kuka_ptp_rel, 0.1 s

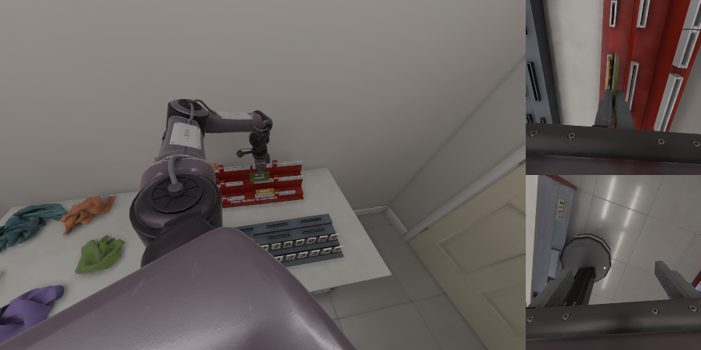R joints -20 125 24 122 -71 28 140, 399 -319 444, 0 0 -100, 0 -100 0, 110. L joints 81 77 -105 69 -66 7 59, 413 580 213, 0 -1 -100, 43 90 -1, 3. Torso joints 928. Base. Head 57 46. Camera 99 69 839, 37 58 -73, 84 -55 0

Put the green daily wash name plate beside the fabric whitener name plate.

R: PTP_REL {A1 0.08, A2 -0.06, A3 -0.02, A4 0.07, A5 -0.05, A6 -0.01, A7 0.01}
L: PTP_REL {A1 -0.30, A2 -2.59, A3 -0.12, A4 -4.68, A5 -0.18, A6 1.49, A7 -1.73}
L: GRIP(0.0)
